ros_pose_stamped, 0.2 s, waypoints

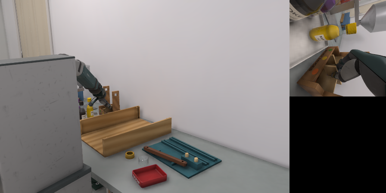R 394 -743 73, -24 -57 -79, 89 -45 5, 1, tips 15 36 125, 24 51 126, 6 53 124. Base. Camera -721 308 555, 60 -76 -26, -79 -62 0
pose: {position: {x: 0.3944, y: -0.7428, z: 0.0728}, orientation: {x: 0.809, y: 0.490, z: -0.265, w: 0.189}}
gripper: {position: 0.0006}
thumb: {thumb_x: 0.0153, thumb_y: 0.0364, thumb_z: 0.1246}
index: {index_x: 0.0240, index_y: 0.0513, index_z: 0.1259}
middle: {middle_x: 0.0062, middle_y: 0.0529, middle_z: 0.1242}
base: {forward: 0.0000, left: 0.0000, turn_left: 0.000}

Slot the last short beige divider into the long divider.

pose: {position: {x: 0.3944, y: -0.7429, z: 0.0666}, orientation: {x: 0.809, y: 0.490, z: -0.266, w: 0.189}}
gripper: {position: 0.0000}
thumb: {thumb_x: 0.0196, thumb_y: 0.0564, thumb_z: 0.1175}
index: {index_x: 0.0225, index_y: 0.0465, index_z: 0.1236}
middle: {middle_x: 0.0057, middle_y: 0.0456, middle_z: 0.1204}
